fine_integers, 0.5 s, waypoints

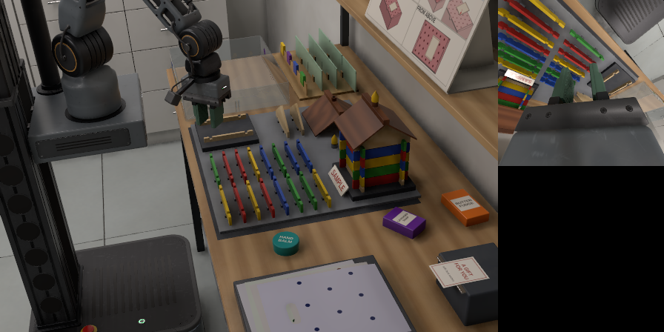R 331 -281 180, 0 0 -100, -77 64 0, 29. Base. Camera 224 -1614 890, 12 84 -53, 98 -18 -7
33111,-28099,18019,13345,-28437,-33,2879,0,0,0

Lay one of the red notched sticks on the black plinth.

39238,-24980,9062,21722,-22753,81,2179,26,0,0
